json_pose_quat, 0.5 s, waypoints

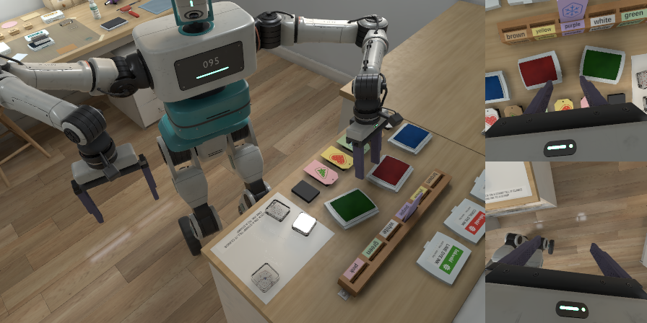R 374 -345 167, 0 0 -100, 0 -100 0, 128. L 507 303 68, 20 6 -98, 29 -96 0, 69. Base. Camera 974 -273 834, -64 26 -73, 45 89 -8
{"right": {"position": [0.374, -0.345, 0.167], "rotation": [0.000, 1.000, 0.000, 0.000], "gripper": 0.128}, "left": {"position": [0.507, 0.303, 0.068], "rotation": [0.015, -0.984, -0.146, -0.104], "gripper": 0.069}, "base": [0.000, 0.000, 0.000]}

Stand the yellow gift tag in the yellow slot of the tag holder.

{"left": {"position": [0.432, 0.302, 0.048], "rotation": [-0.030, -0.971, -0.143, 0.191], "gripper": 0.072}}
